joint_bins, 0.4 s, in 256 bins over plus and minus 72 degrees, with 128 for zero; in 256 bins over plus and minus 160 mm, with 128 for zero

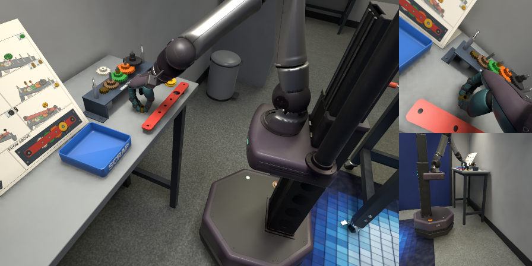R joints 33 23 67 114 -70 44 83, 514 139 838, 0 0 -100, 99 -15 0, 6, tips 15 35 124, 24 56 125, 6 56 125, -10 42 56, -22 42 51. Torso joints 492. Base. Camera 229 742 1357, 11 -72 -68, -96 -25 10

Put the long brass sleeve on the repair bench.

128 128 128 128 128 128 128 38 129 119 130 129 135 128 129 135 129 128 128 128 128 128 128 128 128 128 128
